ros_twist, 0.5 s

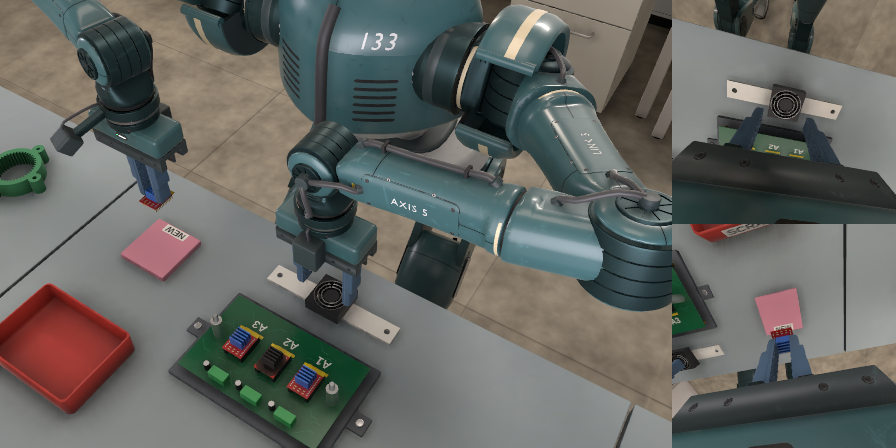R 338 -146 108, 1 0 -100, 0 -100 0, 17. L 315 110 60, 1 0 -100, 1 100 0, 57. Base. Camera 730 391 733, -56 -36 -75, -54 84 0

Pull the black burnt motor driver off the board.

right_twist: {linear: {x: 0.000, y: 0.000, z: 0.000}, angular: {x: 0.00, y: 0.00, z: 0.00}}
right_gripper: {position: 0.001}
left_twist: {linear: {x: 0.181, y: -0.006, z: 0.029}, angular: {x: 0.00, y: 0.00, z: 0.00}}
left_gripper: {position: 0.029}
cmd_vel: {linear: {x: 0.000, y: 0.000}, angular: {z: 0.000}}
